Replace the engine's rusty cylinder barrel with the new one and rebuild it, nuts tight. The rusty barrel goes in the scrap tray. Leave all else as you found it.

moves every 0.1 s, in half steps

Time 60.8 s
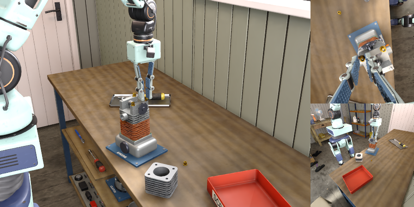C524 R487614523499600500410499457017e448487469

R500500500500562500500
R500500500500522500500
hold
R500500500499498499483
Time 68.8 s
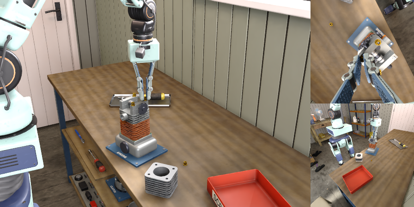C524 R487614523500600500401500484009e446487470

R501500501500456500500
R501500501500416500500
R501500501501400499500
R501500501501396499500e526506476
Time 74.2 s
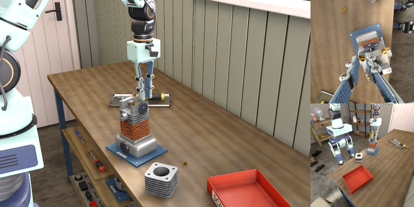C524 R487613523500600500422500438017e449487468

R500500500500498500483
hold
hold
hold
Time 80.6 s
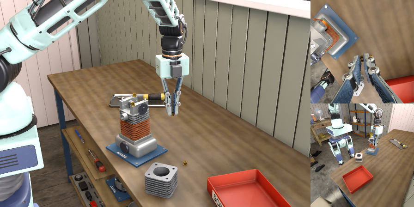C524 R510626512500600500599500517009e479509446

R528566488500584500500
R528566488500584500500
R529564487499586499500
R528566485499584499500e512532525
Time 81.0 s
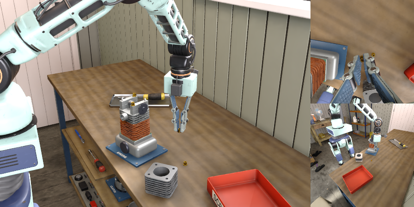C524 R517640510499600500589500454009e481515452

R525568488501574499500
R521568490501562499500
R514568494500546500500
R508564497499528499500
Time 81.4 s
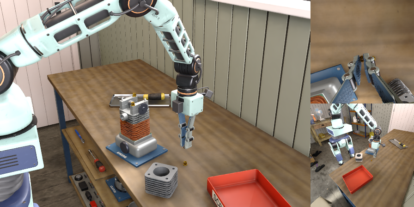C524 R521655508499600500558500419009e484524457

R504552499
R501538499
R500522500500500500500
R497512500500500500511
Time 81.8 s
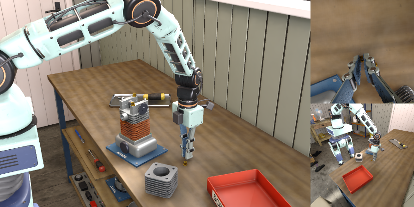C524 R522664507500600499554500416009e486530460

hold
R500502500500500500500
hold
hold
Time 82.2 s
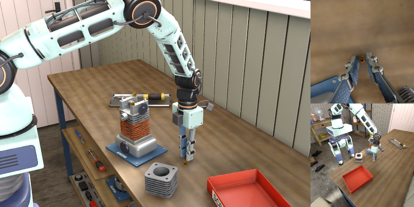C524 R522665507500600499554500416020e486530461

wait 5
R500498500
hold
hold
hold
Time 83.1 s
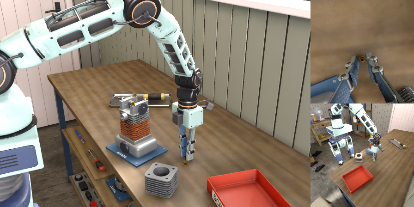C524 R522665507500600499554500416020e486530460

R500490500500502500500
R497474500500506500500
R490450502500514500500
R482430505500524500500e479442488
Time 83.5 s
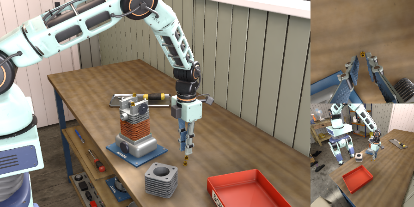C524 R521657508500600500547500412020e484525460

R470414505500538500500
R463404503499548501500
R460400506500552503500
R459400508500556503500
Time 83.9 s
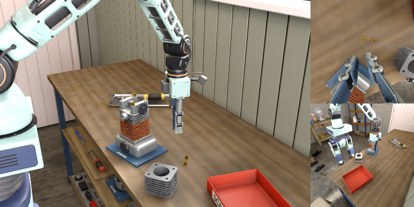C524 R513636509500600500512500401020e475508458

R458400506499556501500
R458400506499556501500
R453406508499560501500
R452418506499564501500
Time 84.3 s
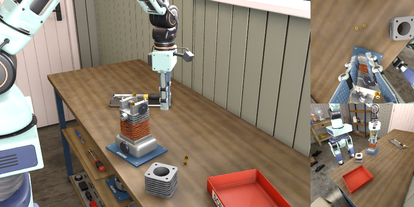C524 R503615510500600500468500405020e460491458

R445442508499568501500e442456499
R437462511500574503500
R428482511500584503500
R427494512499586501500
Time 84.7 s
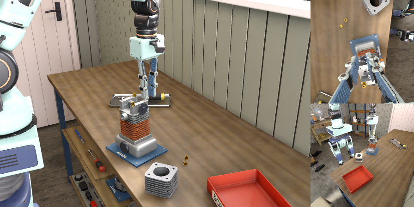C524 R488607512500600500421500439020e447483459

R434502511499578501500
R445504508500566500500
R462504505500546500500
R477502503499526501500
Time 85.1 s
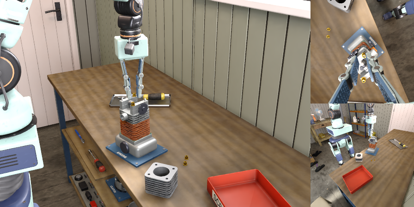C524 R478608514500600500403500477020e438479462

R493502502499512501500
hold
hold
hold
R499506501
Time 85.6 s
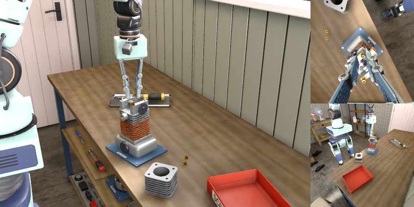C524 R477608514500600500402500480020e438479463

R499514501
R500522500
R500526500
R499522499
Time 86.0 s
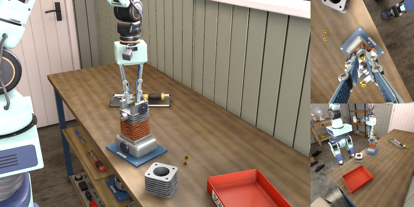C524 R477613514500600500402499480020e440481464

R500514500
hold
hold
R500500500501498499480
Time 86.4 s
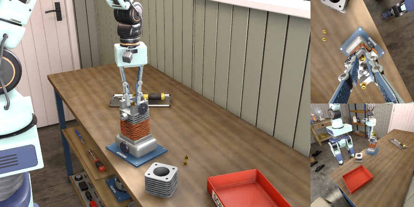C524 R477614514500600500402500480020e440482465

hold
R500500500500500500500
hold
hold
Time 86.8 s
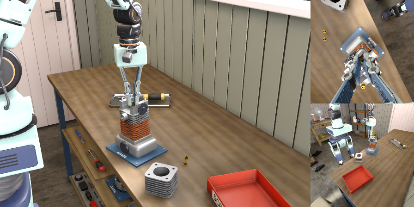C524 R477614514500600500402500479009e440482465

hold
R500500500500492500500
R500498500500456500500
R500498500501414501500e522504480
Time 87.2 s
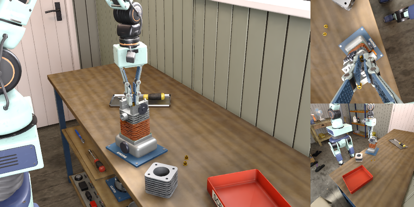C524 R477614514500600500409500458009e441482465

R500498500501394501500
R500498500501392501500
R500498500500392500500
R500498500500392500500
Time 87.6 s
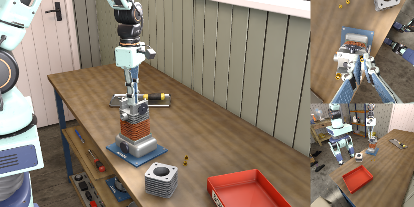C524 R477614514500600500468499405009e446483460

R500498500500394500500e528508474
R500498500501392501500
R500498500501392501500
R499498499501392501500
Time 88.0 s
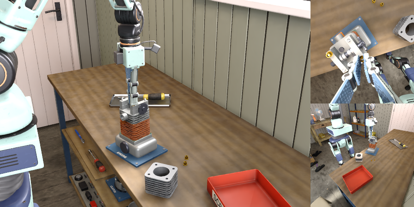C524 R477614514500600499547500412009e452485455

R499498499501392499500
R499498499501394499500
R499498499500392500500e532518470
R501498499500392500500
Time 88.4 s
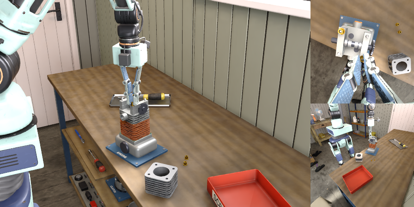C524 R477614514501600500596499473009e457488450

R501498499500392500500
R501498499500392500500
R501498499500394500500
R501498499500394500500e535530470
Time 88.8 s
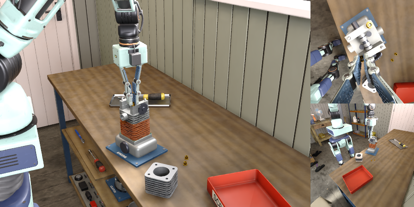C524 R477614514500600500586500551009e464492445

R501498499500392500500
R501496499500392500500
R501496499500392500500
R501496499501392501500e532536473
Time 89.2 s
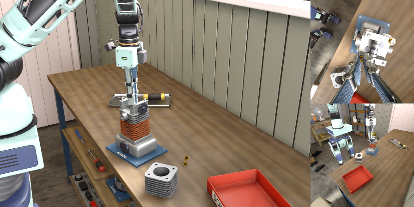C524 R477614514500600500521500598009e471499439

R501496499503392500500
R501496499501392499500
R501496499501392499500e529540481
R503496500500400500510
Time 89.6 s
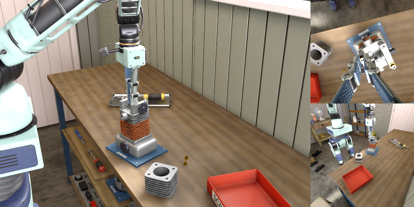C524 R477614514500600500445500583009e478508434

R503496500500438500508
R499500499500478500500
hold
hold
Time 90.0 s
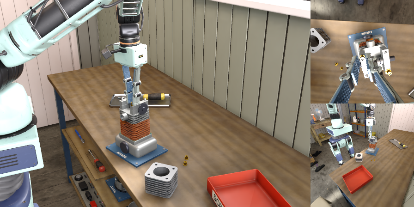C524 R477614514500600500430500572017e480510433

hold
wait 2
R499500501500544500500
R500500500500590500500e480472512
R499500501500606500500
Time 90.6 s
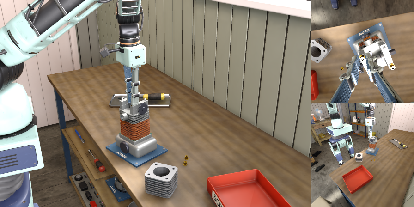C524 R477614514501600500457500590017e478507434

R500500500501608501500
R500500500499608501500
R500500500499606501500e474468524
R501500501500606500500
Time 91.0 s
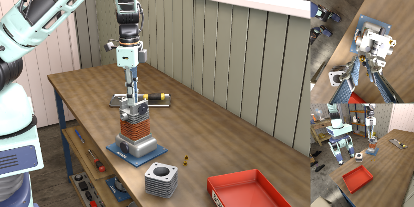C524 R477614514500600500535500594017e471499439

R500500500500608500500
R499498499500606500500
R500498500500606500500e471474524
R500500500499606501500
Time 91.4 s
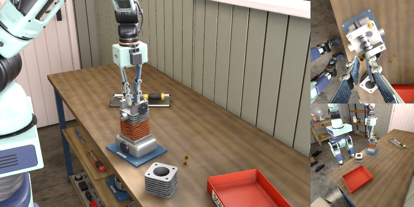C524 R477614514501600500592499539017e464492444

R500502500499606501500
R500500500500606500500
R500498500500606500500e471482522
R500500500500608500500
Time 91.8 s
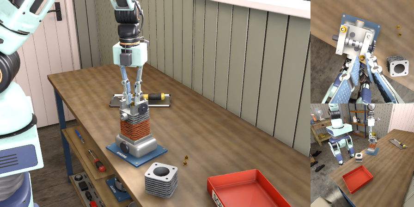C524 R477614514500600500592500461017e457487450

R501500501499608501500
R500500500499606501500
R500500500500606500500
R499500499500606500500e476490519
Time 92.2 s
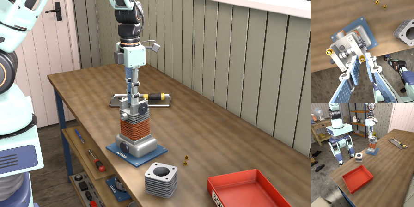C524 R477614514500600500535500406017e451484456

R500500500500606500500
R500500500499608501500
R500500500499606501500
R500500500499606499500
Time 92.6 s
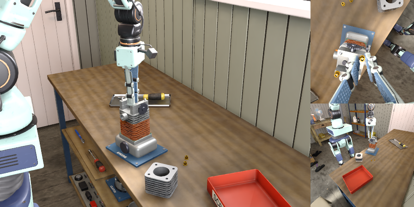C524 R477614514499600500457500410017e446483460

R500500500499606499500e480494517
R500500500500606500500
R501500499500600500500
R500500500500562500500
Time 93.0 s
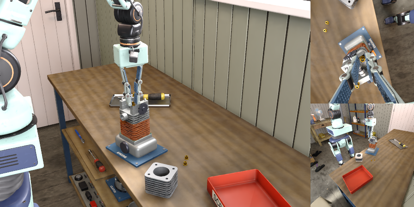C524 R477614514500600500406500466017e442482464

R499500501500522500500
hold
R500500500500500500483
hold
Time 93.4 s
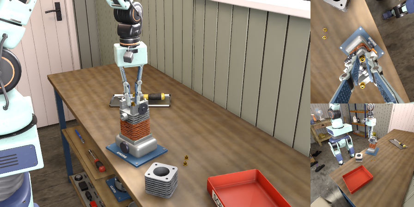C524 R477614514500600500403500476015e441481464

hold
hold
hold
hold
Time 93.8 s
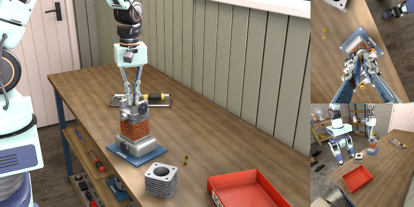C524 R477614514500600501403500476009e441481464

R501500499500492500500
R501500499500454500500
R500500500500414500500
R500500500500396500500
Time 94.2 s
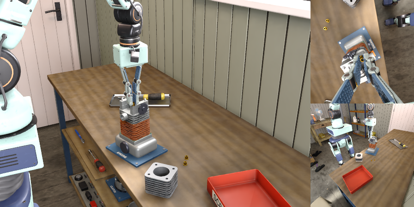C524 R477614514500600500416500446009e443482463

R500500500500394500500
R500500500500392500500e525508474
R500498500501394499500
R500498500501394499500
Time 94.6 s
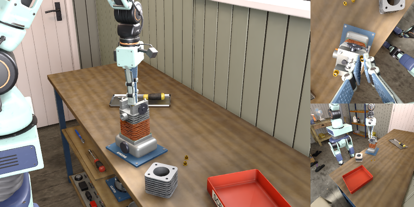C524 R477614514500600500481500402009e448483458

R500498500500392500500
R500498500500392500500
R500498500501394501500e531512474
R500498500501394501500
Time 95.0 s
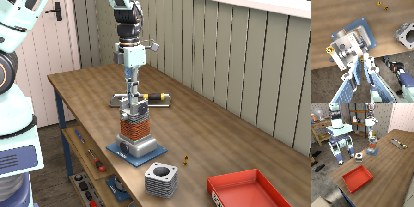C524 R477614514500600500558500418009e453485454

R500498500500394500500
R500498500500394500500e531518474
R500498500500394500500
R500498500501394501500
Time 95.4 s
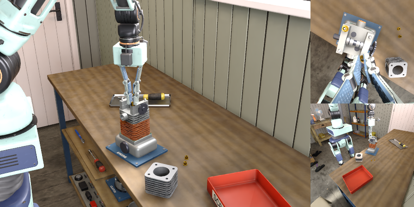C524 R477614514500600499599500485009e459489449

R500498500501394501500
R500498500501394499500e535526470
R500498500501394499500
R501498499501394501500
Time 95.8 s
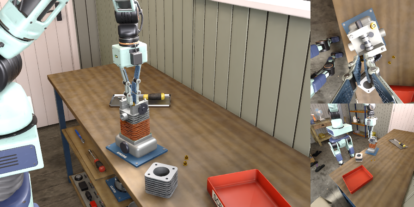C524 R477614514501600500579500561009e467494443

R501498499501392501500
R501498499500394500500
R500498500501394499500e531534474
R500498500501394499500
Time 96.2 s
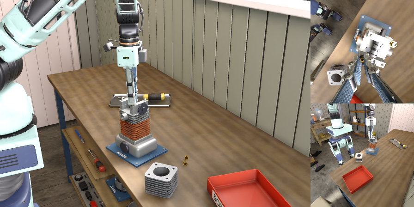C524 R477614514500600500511500599009e474502438

R500498500501392501500
R500498500501392501500
R501498499501400499510e525538480
R500498500501438499508
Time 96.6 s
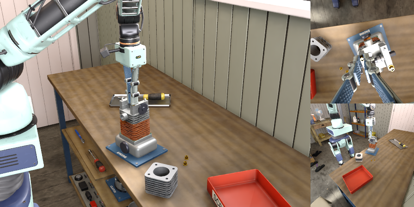C524 R477614514500600500437500578009e479510434

hold
hold
hold
hold
hold
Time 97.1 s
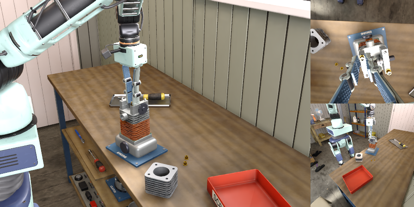C524 R477614514500600500431500572017e480511433

R500500500499544501500
R500500500499588501500
R500498500500604500500
R500498500500606500500e473464516
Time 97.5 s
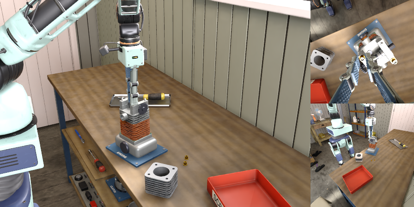C524 R477614514500600500476500597017e476505436

R500500500500608500500
R500500500500606500500
R500500500500606500500e469468523
R500500500499608501500
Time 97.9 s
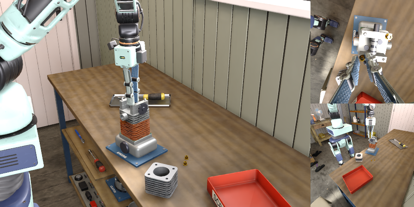C524 R477614514501600500554499584017e470497440

R500500500499606501500
R500500500500606500500
R500500500500608500500e469476523
R500500500499608501500
